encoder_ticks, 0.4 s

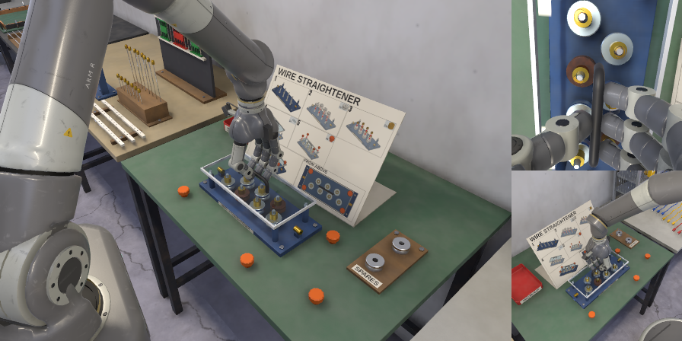R joints -47 36 -18 101 0 54 -3, 529 300 121, 0 0 -100, 98 19 0, 4, tips 0 -15 175, 30 12 177, 0 12 177, -30 12 177. Torso joints 768. Base. Camera 161 -420 725, 37 71 -60, 88 -48 -4
1518,2456,1844,3192,2050,2657,2009,4,0,-15,175,30,12,177,0,12,177,-30,12,177,768,0,0,2048

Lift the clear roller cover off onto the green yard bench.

1505,2439,1896,3140,1976,2724,1877,0,0,6,164,30,1,173,0,1,173,-30,1,173,768,0,0,2048
